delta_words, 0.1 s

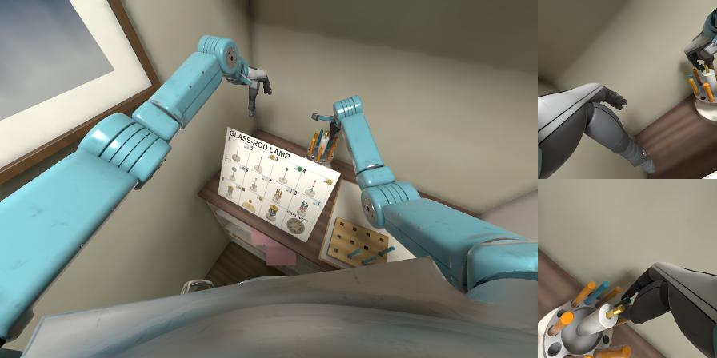R 259 498 560, 0 100 4, 47 -4 88, 1, tips 15 37 124, 16 60 125, 6 45 63. L -29 345 557, 10 99 12, -47 15 -87, 96, tips 15 12 123, 21 -106 124, 4 -106 125. Base. Camera 701, 0 82 57, 100 0 0

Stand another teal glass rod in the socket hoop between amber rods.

R right 0 tipaway 0 open 1t500500500i500501500m500500500 L right 0 B500500500
